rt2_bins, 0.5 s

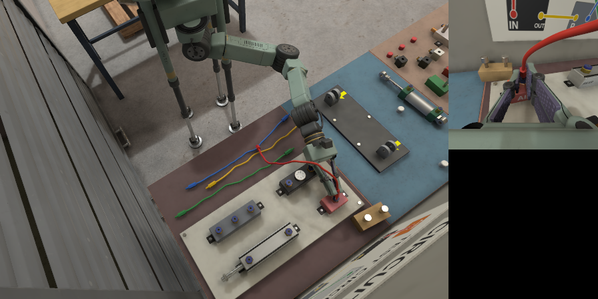R 940 212 86, 98 -4 -21, -4 -100 4, 10. Base. Camera 1121 -121 960, -44 7 -90, 33 94 -9

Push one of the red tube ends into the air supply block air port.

0 128 128 126 128 128 128 255 128 128 128
